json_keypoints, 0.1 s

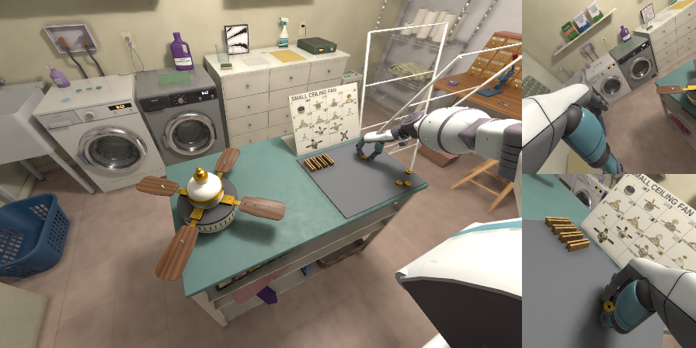R 612 -834 30, 0 0 -100, 94 35 0, 17, tips 21 40 153, 34 77 154, 9 77 154. L 455 477 558, 0 0 -100, -100 0 0, 119, tips 21 14 152, 30 -130 154, 6 -130 154. Base. Head -25 46. Camera 151 -34 685, 63 -29 -72, -42 -91 0
{"right": {"points": [611.8, -833.1, 149.7, 594.8, -840.1, 29.7, 629.6, -827.0, 29.7], "thumb": [21.3, 39.9, 153.1], "index": [33.8, 77.4, 154.3], "middle": [8.7, 77.5, 154.1]}, "left": {"points": [454.2, 476.7, 677.7, 385.0, 476.8, 557.5, 524.0, 476.7, 557.9], "thumb": [21.4, 13.5, 151.9], "index": [29.9, -129.6, 153.6], "middle": [5.8, -130.1, 154.5]}, "base": [0.0, 0.0, 0.000], "head": [-0.437, 0.804]}

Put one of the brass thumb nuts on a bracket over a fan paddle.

{"right": {"points": [611.7, -833.1, 163.7, 601.7, -837.5, 43.6, 622.7, -829.6, 43.7], "thumb": [22.1, 49.4, 150.7], "index": [33.0, 72.4, 152.9], "middle": [8.3, 73.7, 152.7]}, "left": {"points": [454.0, 476.9, 677.9, 384.8, 477.0, 557.7, 523.8, 476.9, 558.1]}, "base": [0.0, -0.1, 0.000], "head": [-0.436, 0.804]}
